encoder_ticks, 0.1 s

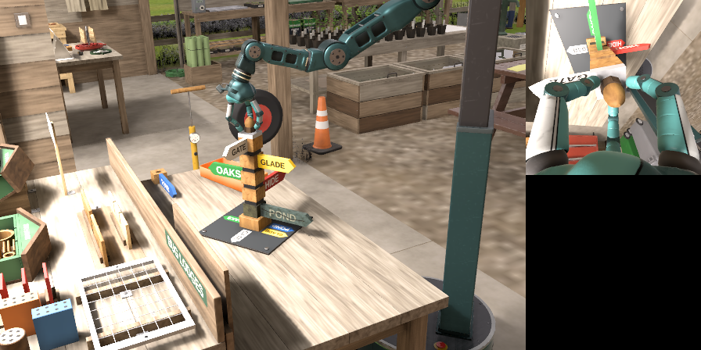R joints -33 53 52 1 -77 169, 574 305 379, -10 -19 -98, -72 -66 21, 45, tips 0 -31 152, 27 15 152, -27 15 152. Torso joints 825. Base. Camera -121 1880 892, 36 -86 -38, -93 -37 -5
1672,2656,2636,2061,1173,3970,45,0,-31,152,27,15,152,-27,15,152,825,0,0,2048

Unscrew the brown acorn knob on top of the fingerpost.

1672,2656,2636,2061,1173,3970,36,0,-26,152,23,13,152,-23,13,152,825,0,0,2048
